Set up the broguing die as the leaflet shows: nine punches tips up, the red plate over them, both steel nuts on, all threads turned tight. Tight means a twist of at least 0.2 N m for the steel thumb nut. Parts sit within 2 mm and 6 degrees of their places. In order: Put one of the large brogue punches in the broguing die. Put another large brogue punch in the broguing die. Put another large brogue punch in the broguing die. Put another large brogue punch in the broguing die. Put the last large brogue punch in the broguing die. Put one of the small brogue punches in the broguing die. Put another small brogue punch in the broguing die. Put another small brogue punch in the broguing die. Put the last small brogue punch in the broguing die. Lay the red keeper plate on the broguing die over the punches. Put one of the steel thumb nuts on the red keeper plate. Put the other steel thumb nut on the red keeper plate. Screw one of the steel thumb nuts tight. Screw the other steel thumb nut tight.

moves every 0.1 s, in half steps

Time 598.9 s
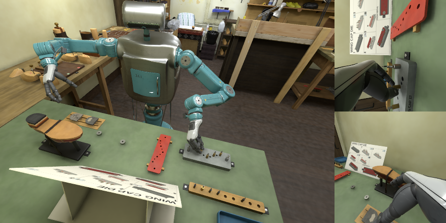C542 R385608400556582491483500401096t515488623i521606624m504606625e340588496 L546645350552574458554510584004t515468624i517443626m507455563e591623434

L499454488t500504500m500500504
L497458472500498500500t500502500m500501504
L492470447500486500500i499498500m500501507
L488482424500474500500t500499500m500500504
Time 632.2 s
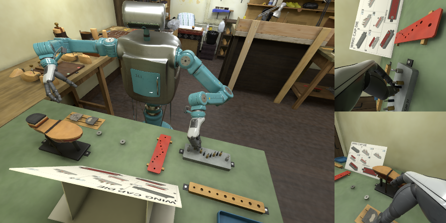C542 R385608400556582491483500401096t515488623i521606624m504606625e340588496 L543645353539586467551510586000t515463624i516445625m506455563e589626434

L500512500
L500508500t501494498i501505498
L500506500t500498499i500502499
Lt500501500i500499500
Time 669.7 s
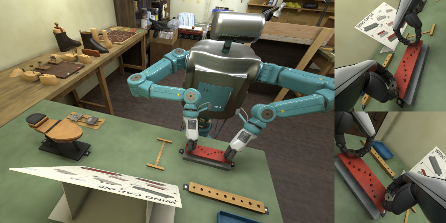C542 R533640352500600500486500401018t515531624i524563626m506564625e469601410 L576640341500600500575500566018t515469624i523435626m506438625e663570365

R498502500500578502500 L502502502502578498500t501491498m500502499
R498502500500572502500e553504458 L500502502500572500500i500506498m500503498
R498502500500568500500e551482461 L498502502500568502500t501491497i499507498m500504498e509536495
R498502500502572500500e551460461 L498502502500572500500e507572489
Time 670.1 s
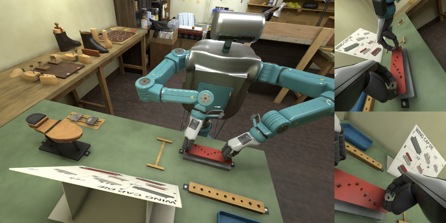C542 R533640352501600500438500421018t515531624i524563626m506564625e480600402 L575640341500600500598500520017t515469624i524435625m506438625e665571365

R498502502502576500500e555448462 L500502502502576500500e496586485
R498502502502582502500e556446464 L502502502502582500500
R498502502500590502500e564440467 L502502502500592500500
R498502502500600500500t500506498i500498499m500497499e570438471 L502502502498602498500t501495499i500504499m500502499
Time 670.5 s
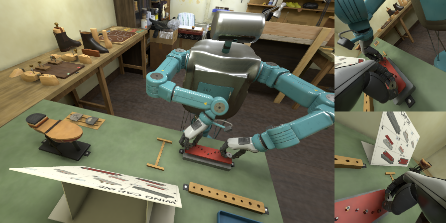C542 R533640352500600500404500472018t515530624i524562626m506564625e492588394 L575640341499600500592501460017t515468624i523435625m506437625e661585362

R498502502500604500500t500501500i500499500m500499500e569446477 L502502502500606498500t500499500i500501500m500501500
R500502502502572500500t500499500i500501500m500501500e552448488 L502502504500572498500t500501500i500499500m500499500
R500500502500490500500i500502500m500502500e514430504 L502502502500492498500t501502500i500498500m500499500
R500500502500420500500t500499500i500503500m500503500e474426519 L504502502498422498500t501502500i500497500m500498500
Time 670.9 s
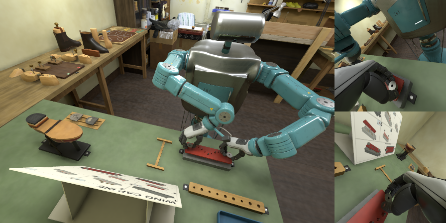C542 R532641352500600499400500495022t516528624i524563625m506565625e501576392 L575641341500600500580500439021t514471624i523433625m506436625e650588359

R500498502500392500500t500499500i500504500m500504500 L504500502498390498500t501502500i500497500m500497500
R500500502502392498500t500498499m500502500 L502500500500390500500i500499500e572456524
R500500500502406498500 L500498498500406502500
R500500500500420500500t500499500i500503500 L500498500500420502500
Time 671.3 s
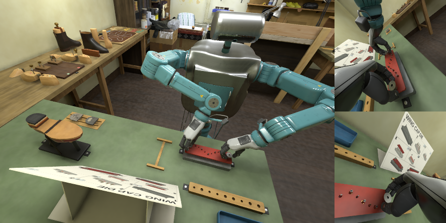C542 R532641352500600500429500430026t516526623i524567626m506568625e489568398 L576641341500600500600500507025t515472624i523432625m506433625e665580364

R502500500500426500500i500502500m500501501 L500498500500426500500t500501500m500499500e509446511
R500500500500430498500t500499501 L500498500500428500500t500502500
R500498500500430498500 L498498502500430500500e490462503
R500500500500430500500 L498500502500428502500m500499500
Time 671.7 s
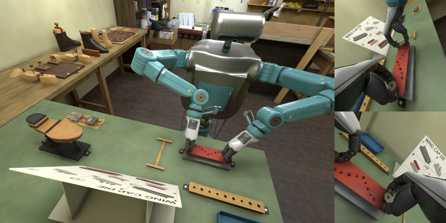C542 R533640352500600500473500404029t515525624i524569626m506569626e478568405 L576640341501600500584499555027t515474624i523432625m506432625e665571365

R500500500500420500500 L500500498500418502500
R500502500500404498500 L500500498500402500500t501501500
R498500500500404498500e455500543 L498498498498402500500e430496480
R498500500500416498500 L496498500498416502500
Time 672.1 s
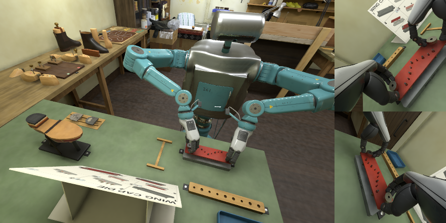C542 R532641353500600501536501407029t515525624i524569626m506569626e467569414 L575640341500600500533500594028t515475624i523432625m506431625e656571362

R500498500500428500500 L500498500500426502500
R500498498500432500500 L502500500500430500500e433496491
R500498498500434500500e490532501 L500500500500432498500
R500500498500434500500e486566496 L498500500500434500500
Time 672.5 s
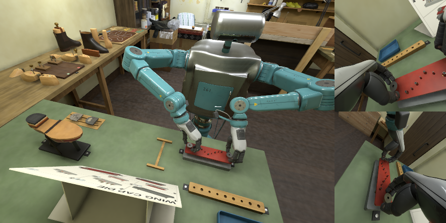C542 R533640352499600500575501434029t515525624i524569626m506569626e465571415 L576640341500600500483500599028t515475624i523432625m506431625e643570360

R500502500500432500500t500502500i500498500m500498500e493586489 L498502500500434500500i500501500
R500500500500420500500t500505500i500494500m500494500e508588481 L500500498500422500500t500496500i500505500m500504500
R500500500500402500500t500505500 L500500500500406500500e421500505
R500502500500390498500t500505500i500495500m500495500 L500500500500392500500i500505500m500504500e420500509
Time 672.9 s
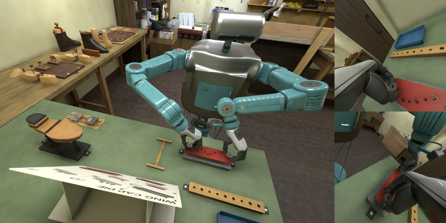C542 R532640352500600501600501490021t516529625i524565626m506564626e467587411 L576640341500600500430500571023t515473624i523436626m506435625e629571360

R500500500500386498500t500502499i500498499m500499499 L500500500500388500500t500501500i500501500m500499500e426502512
R500500502498442500500t500506498i499497498m500498498 L500500500500444500500t501497499i500501499m500501499
R500500502500530502500t500509497i499496498m500496498 L500500498500532500500t502492498i500503499m500502499e510476503
R498500502500590502500t500508498i499498499m500497499 L500498500500590500500t502489498i500504499m500504499
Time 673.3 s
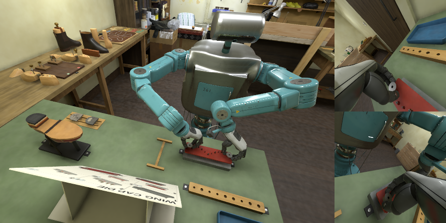C542 R532640352500600501600500507018t515530624i524563625m506564625e473589405 L575640341500600500419499558021t516473624i524438625m506436624e622570362

R500500500500604500500t500505499m500498499 L502498500498606500500
R500500500500600500500t502506499m500496499 L502500500500602500500t500491498i499505498m500503499
R500500500498592500500t502507498i500496499m500496498 L502500498500592500500t499491498i499506498
R500500500498584500500t502508498e483454522 L502500498500586500500
